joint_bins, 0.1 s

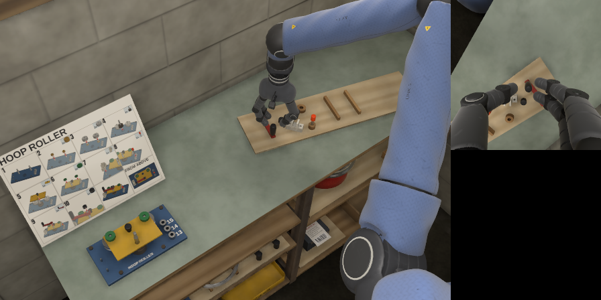R joints 31 130 -70 110 -49 22 106, 213 -894 123, 0 0 -100, 93 -36 0, 31, tips 0 -27 177, 15 26 178, -15 26 178. Torso joints 561. Base. Camera 376 229 1407, 0 -62 -79, -100 2 -2

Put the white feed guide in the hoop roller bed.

129 129 120 122 132 131 118 51 128 128 128 128 128 128 128 128 128 128 128 128 128
